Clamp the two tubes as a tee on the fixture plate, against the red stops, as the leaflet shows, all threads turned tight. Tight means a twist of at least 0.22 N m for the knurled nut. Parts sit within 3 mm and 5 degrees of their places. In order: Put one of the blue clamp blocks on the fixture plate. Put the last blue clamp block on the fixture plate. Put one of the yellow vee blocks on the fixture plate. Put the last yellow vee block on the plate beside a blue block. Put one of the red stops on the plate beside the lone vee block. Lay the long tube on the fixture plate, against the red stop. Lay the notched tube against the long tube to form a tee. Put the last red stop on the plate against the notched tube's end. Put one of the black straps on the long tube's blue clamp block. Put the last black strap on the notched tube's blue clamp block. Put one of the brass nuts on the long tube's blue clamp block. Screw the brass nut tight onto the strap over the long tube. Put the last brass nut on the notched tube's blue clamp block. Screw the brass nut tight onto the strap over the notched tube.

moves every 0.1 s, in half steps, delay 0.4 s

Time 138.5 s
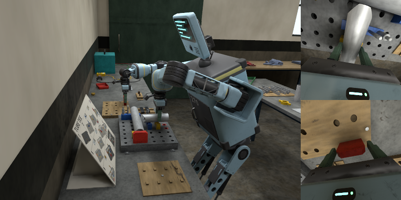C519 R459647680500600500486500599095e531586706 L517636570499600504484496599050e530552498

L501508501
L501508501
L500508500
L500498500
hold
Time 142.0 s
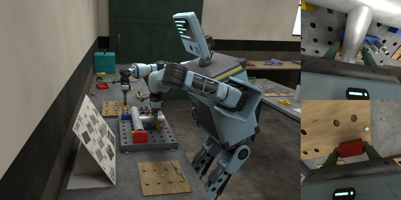C519 R459647680500600500486500599076e531586706 L511639569498600504484496599069e529554498

R547440434 L512434453
R556450421 L517448422
R560458414 L521462403499500499500
R563462411 L523470398e553484410
R563464411 L523476398499500499500e560488411
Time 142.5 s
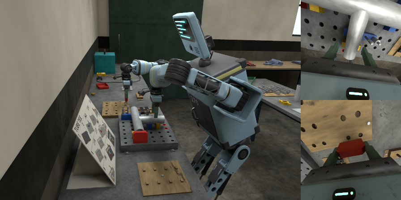C519 R463635674500600500486500599076e532585707 L512627566498600504484496599069e532549495

R565468410 L523480395e565498412
R563470408 L523484395e568508415
R565470407 L523484395499500499500e575510416
R565474410 L523486395
R566474408e447482457 L523486395
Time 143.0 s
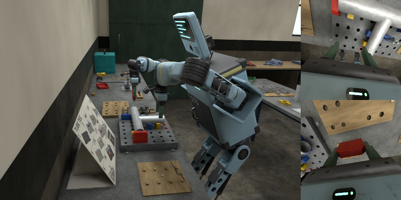C519 R481624649500600500486499599076e530583706 L518618537498600503484497599069e549544467

R565474407 L523486395
R565476407 L525488393497500500500
R566480408 L523490395
R565480410 L522490396497500497500e584530459
R565480407 L522492396e578540464
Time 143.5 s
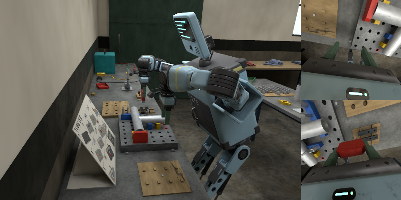C519 R496618626499600500486500599076e520581699 L524614511499600503484497599069e566548449

R565482407 L523492395e577556466
R565486407 L523494392497500500500e572554474
R566488408e461464382 L522494393e569542483
R566494408e470464375 L522492393e563534489
R566502408 L522494396
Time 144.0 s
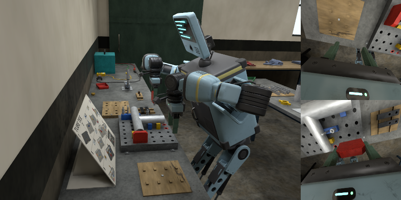C519 R515612599499600500486500599076e499573672 L531611480500600502484498599069e593561433

R554528424 L522496402
R532564455 L518498412
R512586484 L515498429
R501586499 L512498447497500500500
R499570501 L506498465
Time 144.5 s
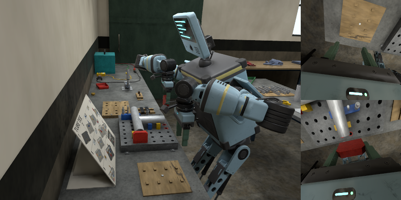C519 R532613575500600500485500599076e492567640 L537610451500600501484499599069e609572430

R499552501
R500534500 L501500496
R500518500
R500508500
hold
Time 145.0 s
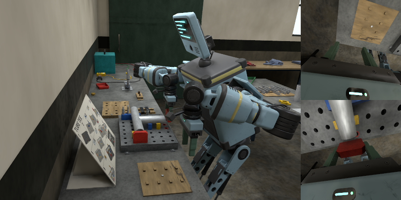C519 R533634573500600500486500599076e490580636 L540609438500600500484500599069e613575430

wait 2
R497498500
R494500500
R490502499
R489502500499502501500
R489502500
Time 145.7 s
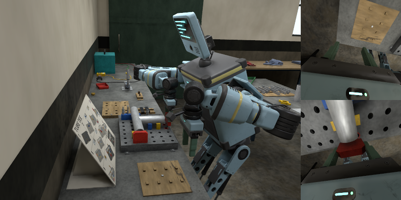C519 R533637573500600500486500599076e490582636 L540609438500600500484500599069e614575430

R490502499
R493502499
R497504500
R499508501
R500510500
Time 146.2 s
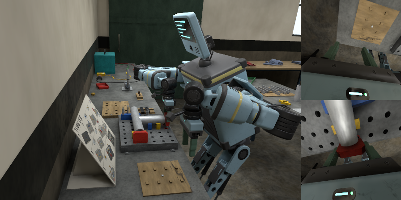C519 R530637573499600499487501599076e490582638 L540609438500600500484500599069e614575430

R500508500
R500508500
R500508500e500498500
R500508500
R500508500
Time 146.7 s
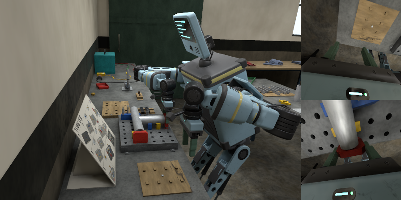C519 R530640572499600499487501599076e490584638 L540609438500600500484500599069e614575430

R500508500
R500506500
R500498500
hold
hold
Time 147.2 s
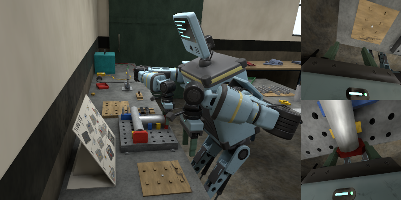C519 R530642572499600500487500599076e490584638 L540609438500600500484500599069e614575430

hold
hold
hold
R500500500500500500534
hold
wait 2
